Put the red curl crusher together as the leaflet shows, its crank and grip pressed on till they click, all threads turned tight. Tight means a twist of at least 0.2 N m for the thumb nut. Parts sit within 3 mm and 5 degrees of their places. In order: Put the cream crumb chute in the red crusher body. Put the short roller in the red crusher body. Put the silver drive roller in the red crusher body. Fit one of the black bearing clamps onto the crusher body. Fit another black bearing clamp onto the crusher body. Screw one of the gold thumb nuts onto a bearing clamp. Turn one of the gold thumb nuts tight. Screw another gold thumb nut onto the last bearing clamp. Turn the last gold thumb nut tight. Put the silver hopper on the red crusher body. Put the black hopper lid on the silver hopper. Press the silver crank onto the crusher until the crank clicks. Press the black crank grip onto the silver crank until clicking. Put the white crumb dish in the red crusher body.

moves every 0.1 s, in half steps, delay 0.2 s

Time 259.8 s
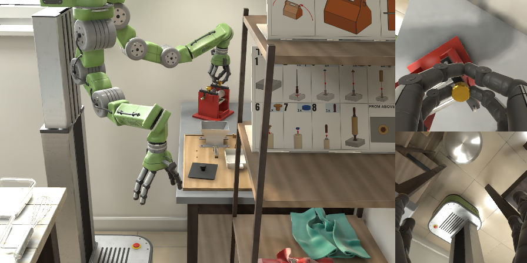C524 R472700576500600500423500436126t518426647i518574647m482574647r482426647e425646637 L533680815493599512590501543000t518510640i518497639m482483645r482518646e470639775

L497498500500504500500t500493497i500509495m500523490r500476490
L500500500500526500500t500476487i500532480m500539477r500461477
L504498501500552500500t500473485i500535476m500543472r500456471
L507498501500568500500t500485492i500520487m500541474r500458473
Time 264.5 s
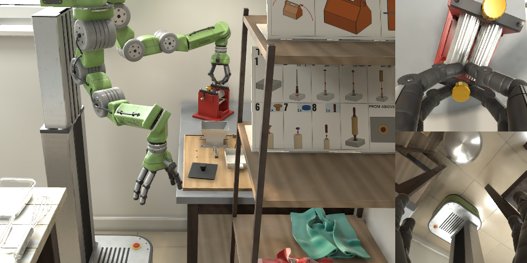C524 R472700576500600500423500436126t518426647i518574647m482574647r482426647e425646637 L534680807497599486403501526008t518514643i518490642m482482646r482519646e468623778

Lt500472484i500537475m500544470r500456470
Lt500481488i500526482m500544471r500457471
Lt500487493i500517489m500538477r500462477
Lt500494497i500508496m500530485r500470485
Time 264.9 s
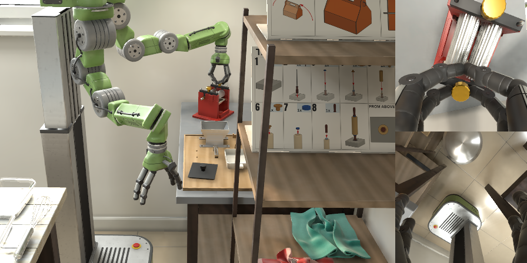C524 R472700576500600500423500436126t518426647i518574647m482574647r482426647e425646637 L534680807497599486403501525000t518508641i518498638m482483645r482517646e468623778

Lt500501500i500500501m500522491r500478491
Lt500507503i500491505m500513496r500488496
Lt500513504i500482506m500503499r500497499
Lt500508503i500488504m500507498r500493498
Lt500490495i500513493m500526488r500474488
Lt500474486i500534479m500541475r500459475
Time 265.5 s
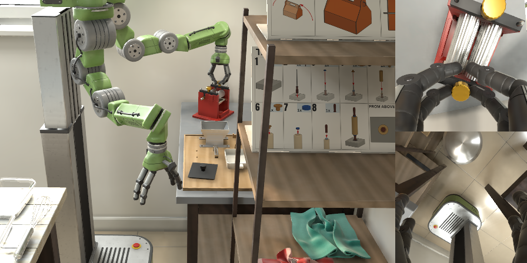C524 R472700576500600500423500436126t518426647i518574647m482574647r482426647e425646637 L534680807497599486403501526016t518518644i518486644m482481646r482519646e468622778

Lt500474486i500534478m500544471r500456471
Lt500485492i500521487m500542473r500458473
Lt500491496i500512494m500535481r500465481
Lt500498499i500504499m500526488r500474488
